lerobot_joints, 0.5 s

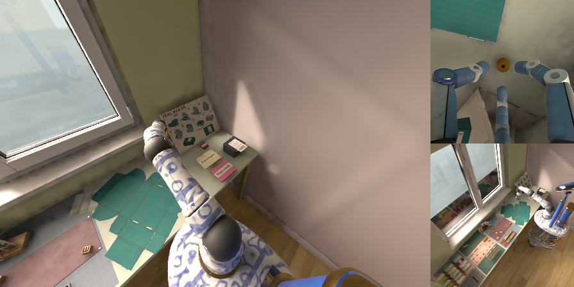R joints 0 68 -31 55 32 65 -36, 660 -150 806, 0 0 -100, 99 13 0, 42, tips 0 -29 146, 25 14 147, -25 14 147. Torso joints 508. Base. Head -46 44. Camera -3 92 1536, 50 -52 -69, -72 -69 0
{"j1.pos": 0.4, "j2.pos": 67.5, "j3.pos": -31.3, "j4.pos": 55.2, "j5.pos": 32.2, "j6.pos": 64.7, "j7.pos": -36.0, "grip.pos": 30, "thumb_x.pos": 0.0, "thumb_y.pos": -29.2, "thumb_z.pos": 146.4, "index_x.pos": 25.0, "index_y.pos": 14.4, "index_z.pos": 146.6, "middle_x.pos": -25.1, "middle_y.pos": 14.3, "middle_z.pos": 146.6, "t1.pos": 507.9, "forward.pos": 0.0, "left.pos": 0.0, "turn_left.pos": 0.0, "pan.pos": -46.0, "tilt.pos": 44.0}

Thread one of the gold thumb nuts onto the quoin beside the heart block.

{"j1.pos": 0.6, "j2.pos": 68.5, "j3.pos": -31.0, "j4.pos": 55.0, "j5.pos": 32.4, "j6.pos": 63.7, "j7.pos": -36.0, "grip.pos": 30, "thumb_x.pos": 0.0, "thumb_y.pos": -28.9, "thumb_z.pos": 146.4, "index_x.pos": 25.3, "index_y.pos": 14.5, "index_z.pos": 146.7, "middle_x.pos": -24.5, "middle_y.pos": 14.2, "middle_z.pos": 146.2, "t1.pos": 507.8, "forward.pos": 0.0, "left.pos": 0.1, "turn_left.pos": 0.0, "pan.pos": -46.0, "tilt.pos": 44.0}
